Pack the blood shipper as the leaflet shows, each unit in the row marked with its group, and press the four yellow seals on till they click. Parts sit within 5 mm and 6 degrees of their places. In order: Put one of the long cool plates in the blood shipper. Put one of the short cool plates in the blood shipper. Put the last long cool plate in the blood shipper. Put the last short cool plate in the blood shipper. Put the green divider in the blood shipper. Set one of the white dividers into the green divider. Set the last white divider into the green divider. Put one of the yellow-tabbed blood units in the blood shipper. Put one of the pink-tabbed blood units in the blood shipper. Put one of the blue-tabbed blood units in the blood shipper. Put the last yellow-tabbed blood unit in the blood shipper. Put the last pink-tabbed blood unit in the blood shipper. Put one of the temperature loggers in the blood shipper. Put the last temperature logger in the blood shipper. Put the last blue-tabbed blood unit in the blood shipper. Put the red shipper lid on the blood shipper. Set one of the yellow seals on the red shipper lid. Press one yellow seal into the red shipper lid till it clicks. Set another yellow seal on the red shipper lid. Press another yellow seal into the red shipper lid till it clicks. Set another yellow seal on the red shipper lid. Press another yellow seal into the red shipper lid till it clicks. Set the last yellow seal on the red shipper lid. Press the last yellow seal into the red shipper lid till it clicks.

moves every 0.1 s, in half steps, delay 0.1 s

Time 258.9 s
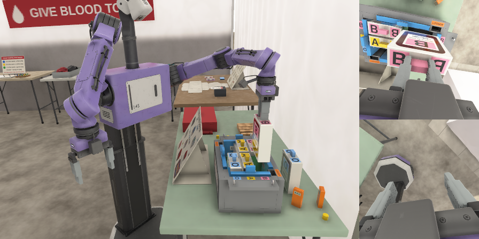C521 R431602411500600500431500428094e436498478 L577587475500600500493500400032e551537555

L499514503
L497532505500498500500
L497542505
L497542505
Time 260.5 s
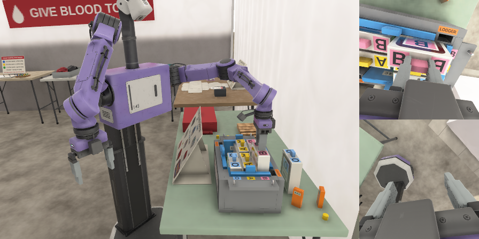C521 R431602410500600500431500428094e436498478 L577622475500600500493500400032e555553555

L499558503
L498542501e500526494
L498522501
hold
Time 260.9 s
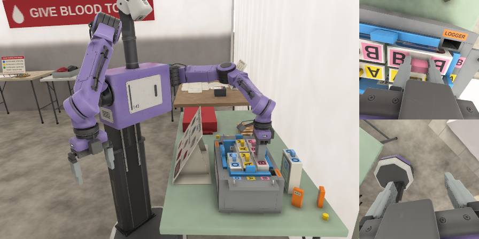C521 R431602410500600500431500428094e436498478 L577632475500600500493500400032e555556554

hold
hold
hold
L499502503500500500522
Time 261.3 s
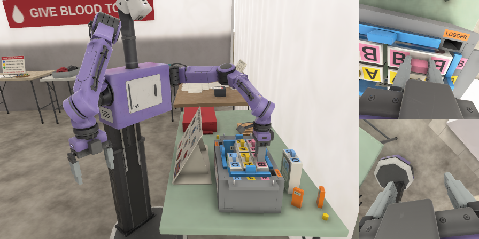C521 R431602410500600500431500428094e436497478 L577633475500600500493500400032e555557554

hold
L498502501
hold
L500496500
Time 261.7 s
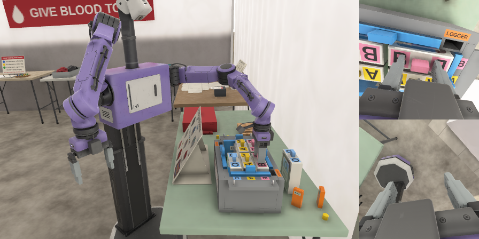C521 R431602411500600500431500428094e436497478 L577633475500600500493500400054e556557554

L500476500
L501452502
L500434506
L498430520
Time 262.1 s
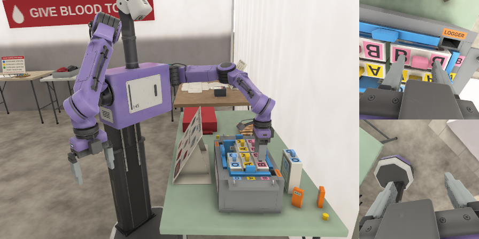C521 R431602410500600500431500428094e436497478 L577628475500600500493500400054e556556554

L497434543e513468548
L496440568
L498448595
L495454613
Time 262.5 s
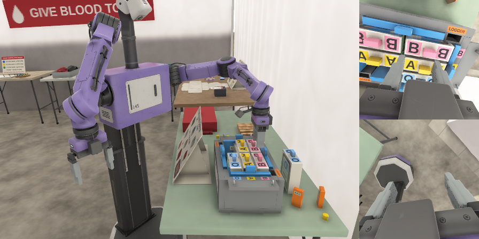C521 R431602410500600500431500428094e436497478 L577617483501600500493500400054e557549562

L495464623e509486621
L494470628e500496628
L494476630e492504628
L494478630e483510627
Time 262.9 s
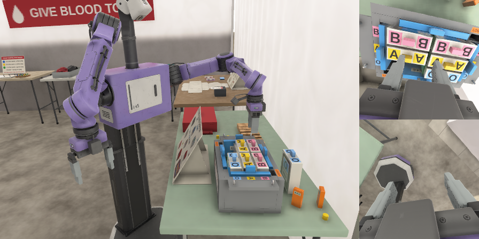C521 R431602411500600500431500428094e436498478 L576610507501600499493499400054e559546589

L493478630e476518623
L493478630e467526621
L493480626e461532611
L493482619
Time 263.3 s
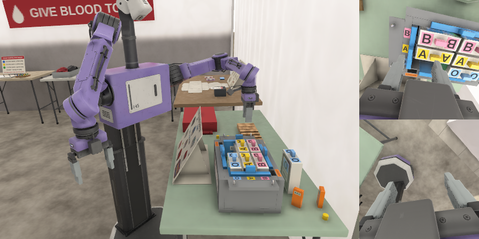C521 R431602411500600500431500428094e436497478 L575606526501600499493499400054e555549605

L494484602
L496488581
L497492551
hold
